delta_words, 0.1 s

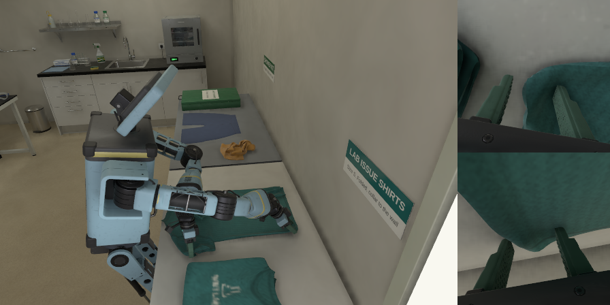R 277 1024 1040, 62 78 5, -9 1 100, 51. L -203 1017 897, 3 96 -29, -29 29 91, 50. Base. Camera 1042, -2 50 87, 100 3 0

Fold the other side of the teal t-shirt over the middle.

R right 0 close 11 L down 2 away 1 tipaway 0 close 10
